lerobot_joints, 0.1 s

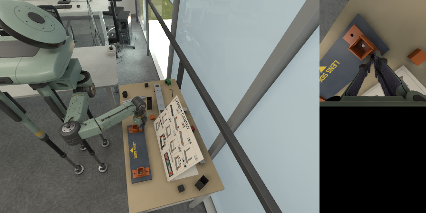R joints 93 96 -86 122 97 -90 70, 575 -209 41, 0 0 -100, 65 76 0, 8. Torso joints 621. Base. Camera 587 -794 939, 12 64 -76, 99 -14 4
{"j1.pos": 92.7, "j2.pos": 96.4, "j3.pos": -85.8, "j4.pos": 122.4, "j5.pos": 97.5, "j6.pos": -89.9, "j7.pos": 70.4, "grip.pos": 6, "t1.pos": 620.7, "forward.pos": 0.0, "left.pos": 0.0, "turn_left.pos": 0.0}

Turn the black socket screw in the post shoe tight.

{"j1.pos": 92.8, "j2.pos": 96.3, "j3.pos": -85.9, "j4.pos": 122.5, "j5.pos": 97.3, "j6.pos": -89.9, "j7.pos": 75.3, "grip.pos": 15, "t1.pos": 620.5, "forward.pos": 0.1, "left.pos": 0.0, "turn_left.pos": 0.0}
